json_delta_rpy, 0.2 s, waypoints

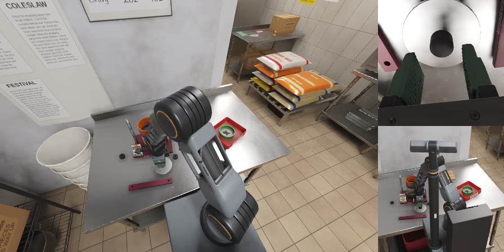R 400 171 67, 0 0 -100, 99 -14 0, 46. Base. Head -18 48. Camera 14 142 747, 63 -21 -75, -31 -95 0

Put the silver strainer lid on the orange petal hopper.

{"arm": {"position": {"x": 0.9, "y": -0.2, "z": -17.1}}}
